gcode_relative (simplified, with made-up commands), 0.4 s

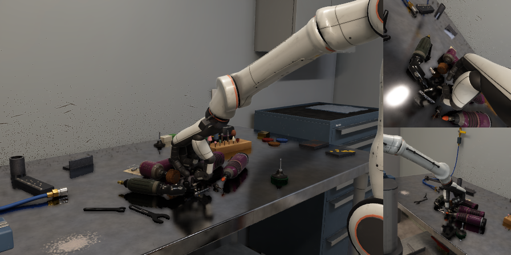R 214 -504 14, -12 -7 -99, 51 -86 0, 7, tips 25 46 155, 25 87 156, 9 62 105, -14 57 94, -30 56 85. Camera 586 364 347, -38 -90 -19, -92 39 1

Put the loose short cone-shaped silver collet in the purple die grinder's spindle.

G91 G1 X0.1 Y-0.5 Z-7.3 A0.0 B0.0 C0.0 S6.6
